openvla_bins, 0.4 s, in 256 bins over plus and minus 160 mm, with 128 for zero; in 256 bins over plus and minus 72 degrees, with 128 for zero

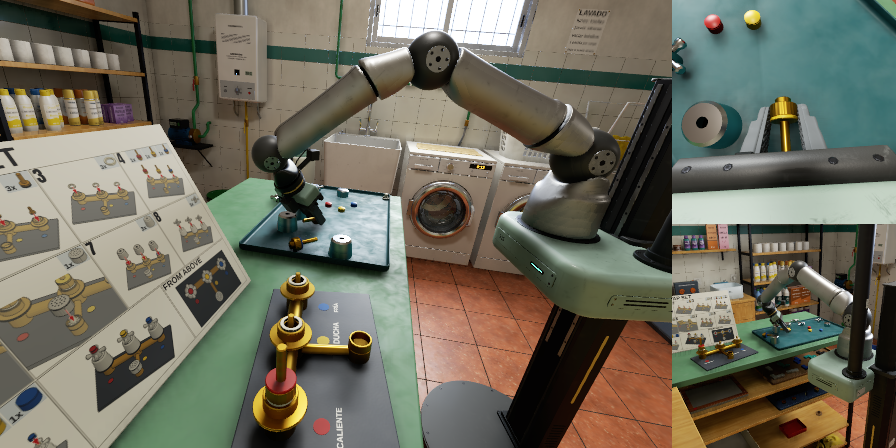R -53 -17 826, 38 59 72, 73 28 -62, 29. Base. Camera 1210, 8 -92 -39

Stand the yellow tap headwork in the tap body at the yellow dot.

129 130 52 97 113 115 0 128 128 128
